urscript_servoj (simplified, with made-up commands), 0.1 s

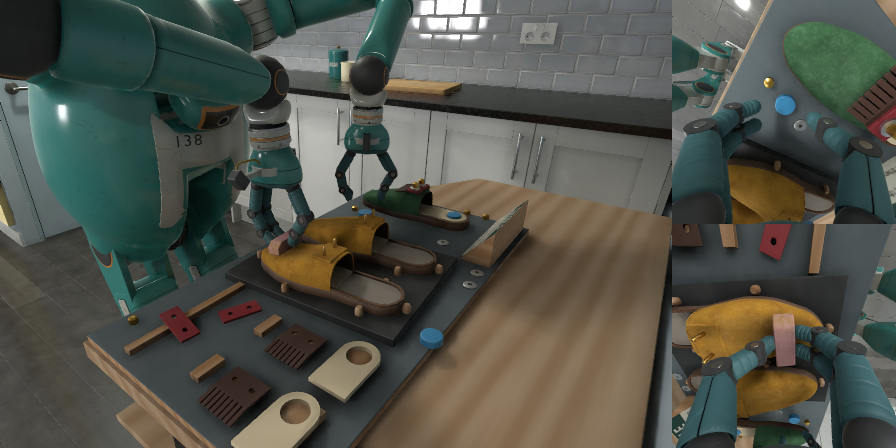R joints 95 43 -88 119 -100 74 95, 359 -46 884, 8 2 -100, -100 -4 -8, 16, tips 0 -16 144, 12 17 146, -12 17 146. L joints 106 73 -116 129 -96 55 106, 337 232 867, -1 -1 -100, 86 51 -1, 50, tips 0 34 145, 12 -33 146, -12 -33 146. Torso joints 477. Base. Camera 778 -489 1192, -53 73 -43, 81 58 0
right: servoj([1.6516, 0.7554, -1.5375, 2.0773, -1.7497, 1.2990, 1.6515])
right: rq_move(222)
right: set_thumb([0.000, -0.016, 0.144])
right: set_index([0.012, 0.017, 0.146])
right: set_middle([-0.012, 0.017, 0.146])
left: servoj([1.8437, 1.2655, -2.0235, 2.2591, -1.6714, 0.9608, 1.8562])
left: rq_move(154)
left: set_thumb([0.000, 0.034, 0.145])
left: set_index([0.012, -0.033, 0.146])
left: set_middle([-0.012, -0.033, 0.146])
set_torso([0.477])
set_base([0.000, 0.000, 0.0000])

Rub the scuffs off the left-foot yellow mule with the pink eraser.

right: servoj([1.6371, 0.7514, -1.5470, 2.1322, -1.7874, 1.3039, 1.7146])
right: rq_move(253)
right: set_thumb([0.000, 0.004, 0.135])
right: set_index([0.012, -0.002, 0.138])
right: set_middle([-0.012, -0.002, 0.138])
left: servoj([1.8452, 1.2667, -2.0232, 2.2612, -1.6725, 0.9616, 1.8578])
